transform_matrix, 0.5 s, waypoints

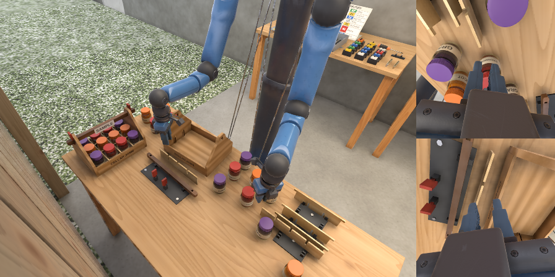R 537 -149 976, -3 4 -100, -87 -50 0, 24. L 470 326 946, -6 -11 -99, 87 -49 1, 13. Base. Camera 996 540 1759, -53 -50 -69, -69 72 1
right matrix: 0.501 -0.865 -0.028 0.537 -0.864 -0.501 0.039 -0.149 -0.048 0.004 -0.999 0.976; gripper: 0.024
left matrix: 0.488 0.871 -0.055 0.470 0.864 -0.491 -0.110 0.326 -0.123 0.006 -0.992 0.946; gripper: 0.013
base: 0.000 0.000 0.000

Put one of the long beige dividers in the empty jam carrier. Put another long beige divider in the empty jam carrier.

right matrix: 0.020 -1.000 0.001 0.539 -0.985 -0.020 0.169 -0.049 -0.169 -0.005 -0.986 0.923
left matrix: -0.008 1.000 0.002 0.462 0.984 0.008 -0.180 0.454 -0.180 0.000 -0.984 0.916
